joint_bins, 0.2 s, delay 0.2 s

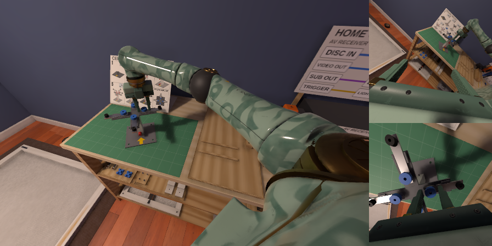R joints 93 20 -76 46 117 -117 -92, 646 -231 162, 0 0 -100, -41 -91 0, 37. L joints -31 45 82 140 -91 96 -30, 292 367 317, 67 -56 -49, -47 -83 32, 110. Torso joints 313. Base. Head -40 43. Camera 140 -53 532, 57 -47 -68, -64 -77 0

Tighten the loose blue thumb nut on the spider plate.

128 129 126 131 127 130 89 0 128 127 127 128 128 128 127 255 129 128 128 128 128 128
